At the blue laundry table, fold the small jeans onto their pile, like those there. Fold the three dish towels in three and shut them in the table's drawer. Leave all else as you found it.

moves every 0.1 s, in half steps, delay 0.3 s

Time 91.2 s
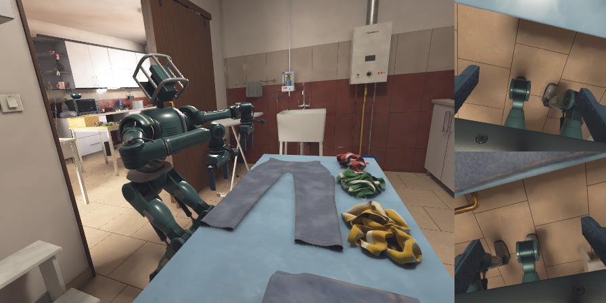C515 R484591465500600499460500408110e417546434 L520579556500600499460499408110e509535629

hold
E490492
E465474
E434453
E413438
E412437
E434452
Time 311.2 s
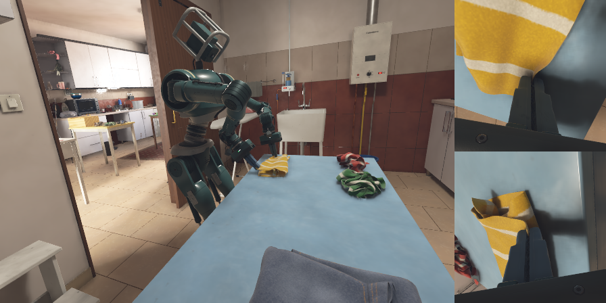C515 R528588497561575474431566529002e506504451 L557593553519598491410521538002e555534631

R516466491505500513500 L511460495498500494500
R520464490507500517500e472454475 L513454495498500494500
R522462491507500517500e467460468 L516454496500500494500
R521462489507500517500e468464474 L516454496500500494500
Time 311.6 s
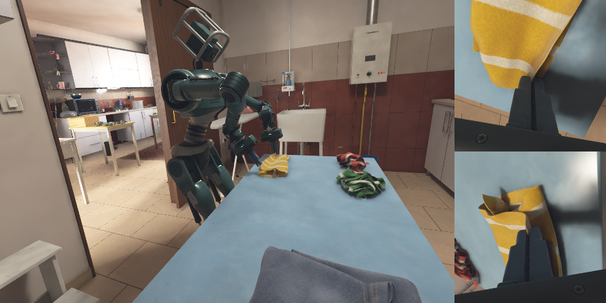C515 R531582496555580476426560531002e503496447 L559586552523597490411525538002e556532632

R520462490507500517500e473456483 L515452494497500493500
R520462492507500517500e478454489 L513454495497500493500
R519464492505500513500e482460494 L513458495498500494500
R514470492505502511500 L511466495498500496500
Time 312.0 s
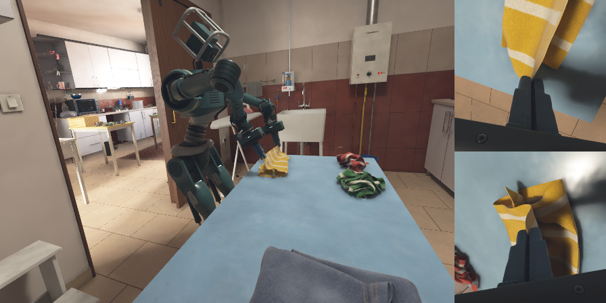C515 R535574493544588481419548534002e497487442 L562576551527596489412530538002e558528631

R513478495504502509500 L509474496498500496500
R510484498505500507500 L506482498
R504492498 L502490499499500498500
hold
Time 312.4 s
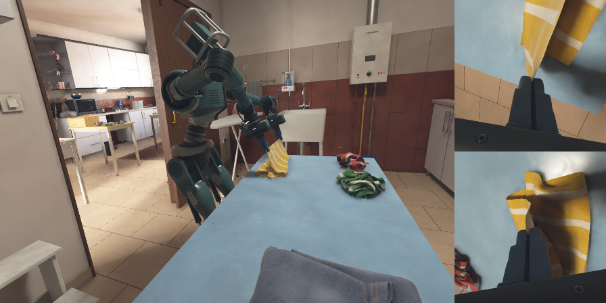C515 R539567492536592484416539536002e493480441 L565568550531594487413533537002e560525630

hold
hold
hold
hold
R499502498
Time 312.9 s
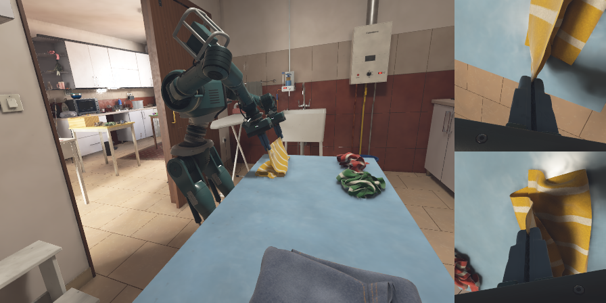C515 R539566492535593486415538537002e492479440 L565567550531594487414534537002e560525630

hold
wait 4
R504490498498500501500 L504490498
R507476497 L506476500499500498500
R510462498499500498500 L510462498498500496500
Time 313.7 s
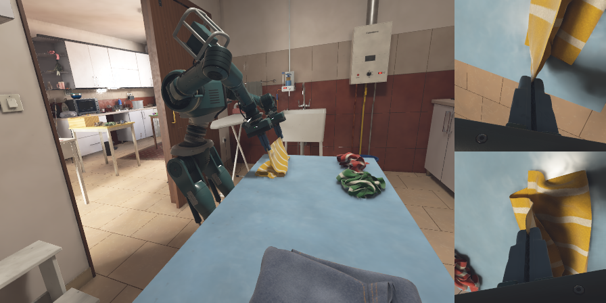C515 R539566491535593485415538537002e492479440 L565567550531594487414534537002e560525630

R514452497 L511452495498500496500
R517442493498500496500e484464502 L517440493498500494500
R520436492e482460503 L519434494498500494500
R523432493498500496500e479464502 L521430494498500494500
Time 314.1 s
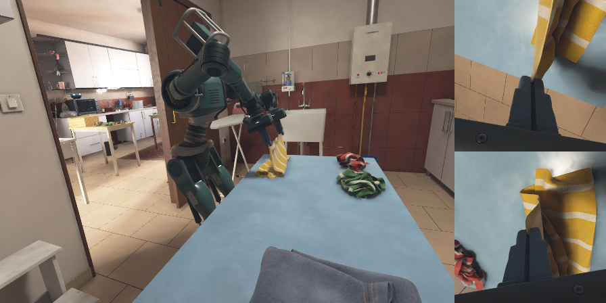C515 R541559491536592485415539536002e490475440 L567559550533593486414536537002e561522629

R525434492498500496500e482470503 L523430493498500494500
R524434490498500496500e482472503 L525432492498500494500
R524432490497500497500 L525432492498500494500e513446495
R527434491496500495500 L525432492498500494500e512438497
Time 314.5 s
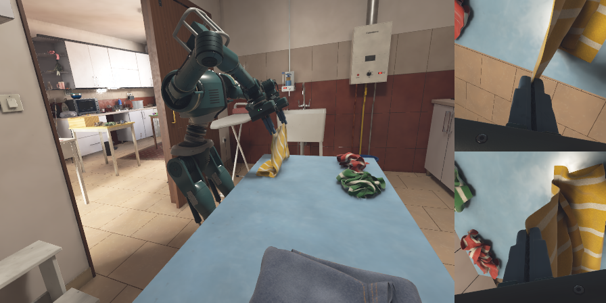C515 R546544489538591484416542536002e486467440 L572544548537592484416540536002e564515627

R527434491 L525432492497500493500e508452493
R528436489498500496500 L527436491498500494500e506460489
R530436488498500494500 L529436490498500494500e505446496
R528434489498500494500e493488505 L529432490498500494500e503448492
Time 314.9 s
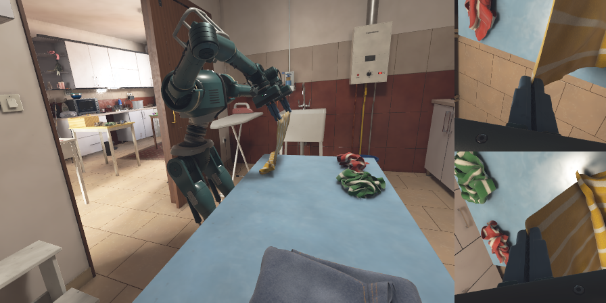C515 R551530487541589482418545535002e483461441 L577529547541590483418544536002e566504625

R529430490498500494500e492482507 L529428490497500493500e502456488
R530428488498500494500e492478512 L529426490497500493500e500448489
R532422489498500494500e495476515 L530422490498500494500e498444490
R532422489498500494500 L532422489498500494500e498452484
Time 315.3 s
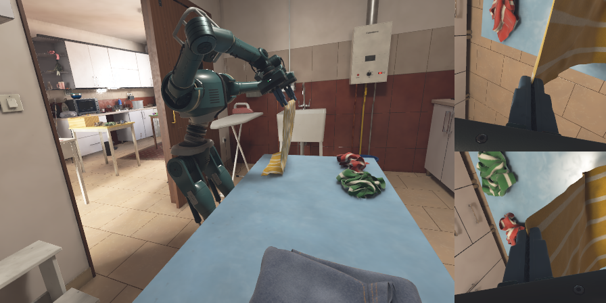C515 R557515484544588481419548534002e481457443 L583515544544588481420548535002e567494623

R533424486498500494500 L532424489498500494500
R533430486498500494500 L534428488497500493500
R536434487498500494500 L536434487497498493500
R539444484498500494500 L540444486498498494500
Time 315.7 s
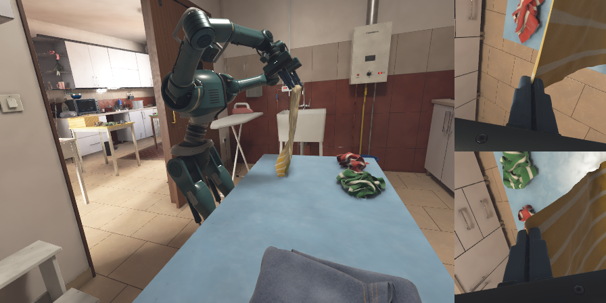C515 R564498482547586479421552533002e480453446 L590498542547586479422552534002e567483620

R541454483498500494500 L541452485498500494500
R544468482497500493500 L545466484497500493500
R548480480495500493500 L549478482497500493500
R556488477496500495500 L554486478497500493500
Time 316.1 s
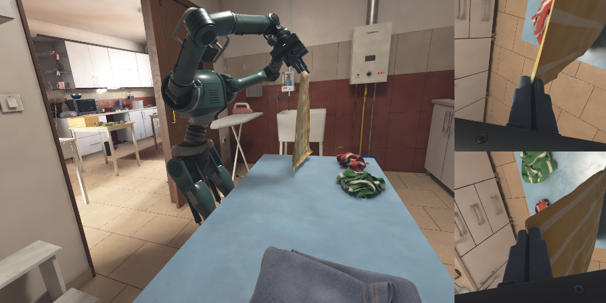C515 R573485478551584478423555533002e483451449 L598485539551583478423555533002e566477614

R561492475498500494500 L559492476497500493500
R559494476498500494500 L559496476498500494500
R554496478498500494500e528506521 L556496477498500494500
R543498483 L543496483
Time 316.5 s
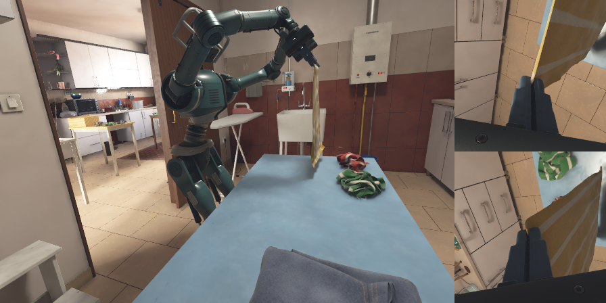C515 R584482474554581476425559531002e489452453 L610482534555580476426559531002e566476609

R530498488498500496500 L529498490
R515500494 L516498496501500497500
hold
R499500498
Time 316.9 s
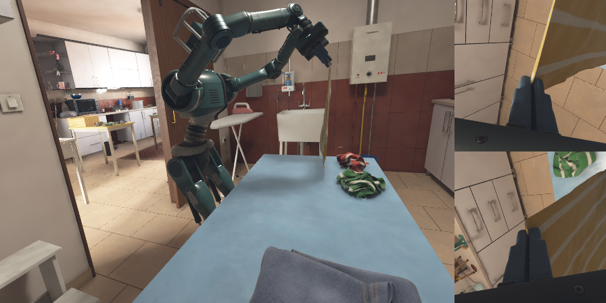C515 R594481469556579476427561531002e495454457 L620481530556579476427561531002e566475603

hold
hold
hold
R500498500 L500500500
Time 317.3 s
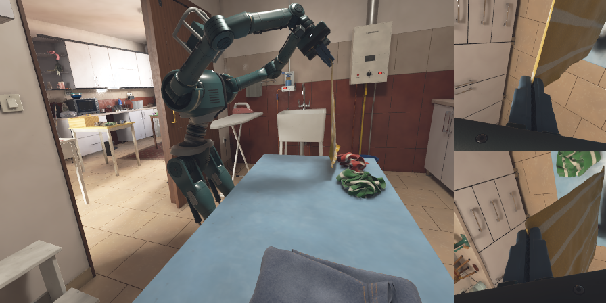C515 R594481469556579475427561530002e495454457 L620481530557579476428562531002e566475603

hold
hold
hold
hold
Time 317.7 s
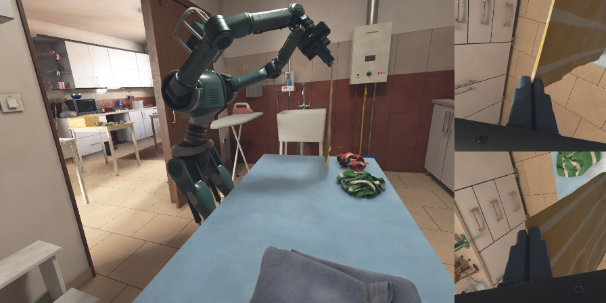C515 R594481469556579475427561531002e495454457 L620481530557579476428562531002e566475603

hold
hold
hold
hold
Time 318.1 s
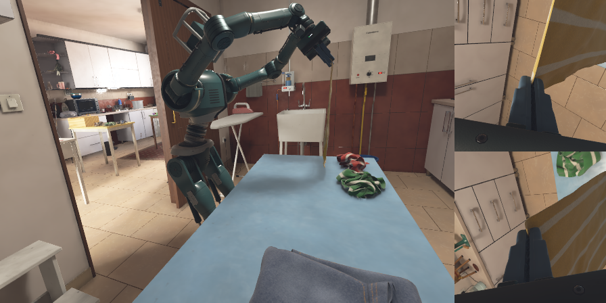C515 R594481469556579475427561531002e495454457 L620481530557579476428562531002e566475603

hold
hold
hold
hold
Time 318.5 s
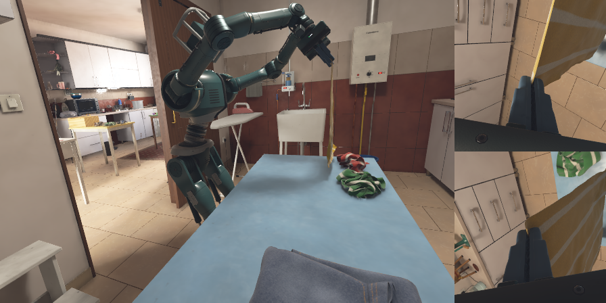C515 R594481469556579475427561531002e495454457 L620481530557579476428562531002e566475603

hold
hold
R502512499 L502512499
R506526498501500502500 L506528498501500502500
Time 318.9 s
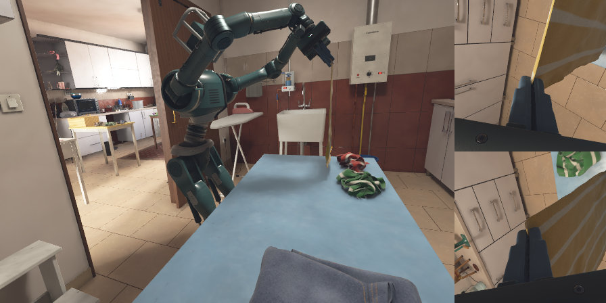C515 R594481469556579475427561531002e495454457 L620481530557579476428562531002e566475603

R505542496503500503500 L506544498500500504500
R501554497503500503500 L504554498500498504500e505518511
R490560502502500506500 L493558503502498506500e505522513
R478558509503500507500 L478558509503500507500e507528517
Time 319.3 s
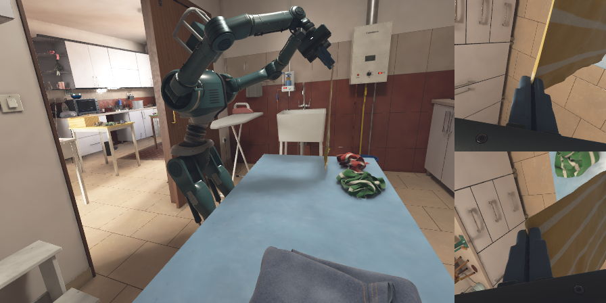C515 R595486469555580476426560531002e496456456 L621487529555580476427560531002e567478603

R457554517503500507500 L458558519504500509500e505528533
R443554524504500509500 L443554525504500509500
R439550525504502509500 L439552525504500509500
R442552522504502509500 L443554524505500511500
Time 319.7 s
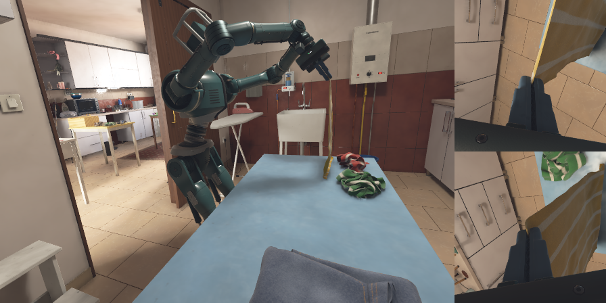C515 R590499471552583478424556533002e494459452 L616499531551583478424556532002e568484608

R444554521504500509500e482502482 L446554522505500511500
R446554522504500509500e485502485 L446554522504500509500
R444552523504500509500e488506486 L447554524504500509500
R444554523504500509500e489510485 L447554524504500509500
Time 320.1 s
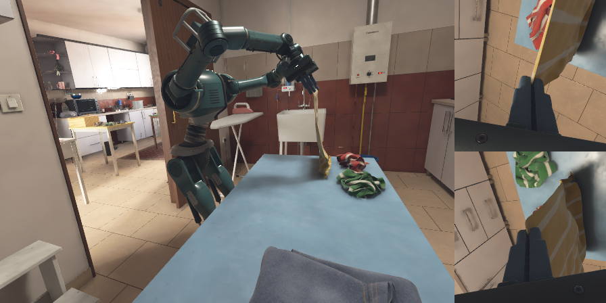C515 R578511476546586480421550534002e489460447 L603511536546587480420550534002e568489616

R446554520504500509500e490510487 L446554522504500509500
R446552522504500509500 L446554522504500509500
R446552522504500509500 L447554524504500509500
R446554522504500509500 L447554524504500509500
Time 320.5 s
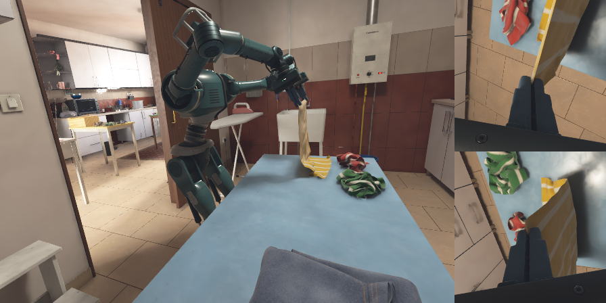C515 R566522481541590483418544536002e486462443 L592523541540590482417544535002e568495622

R448554521504500509500 L448554521504500509500
R447554519503500512500 L448554521505500511500
R446554520503500512500 L449554523505500511500
R446554522505500511500e505512496 L446554522505500511500
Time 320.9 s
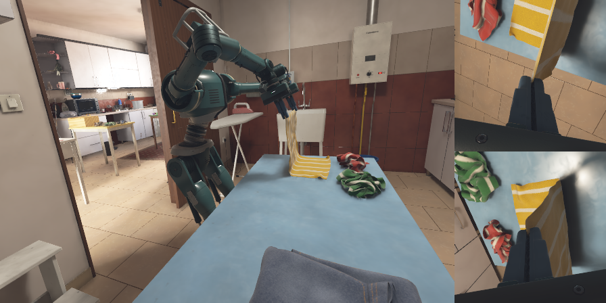C515 R554534486535592486415538537002e486465441 L580534547535593485415538536002e566500627

R446554522505500511500e506512498 L446554522506500510500
R446552522505500511500e508516499 L449554523506500510500
R446554522505500511500 L449556523505500511500
R448554521505500511500 L448554521505500511500
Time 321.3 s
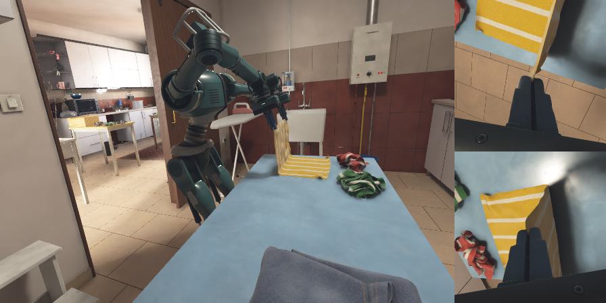C515 R543546491528595488412530538002e487468440 L568546551527595488412530537002e565506630

R453548517505500511500 L452550520505500511500
R459542515504500509500 L461542516504500509500
R469532513503500507500 L471532514503500507500
R478522509 L479522511
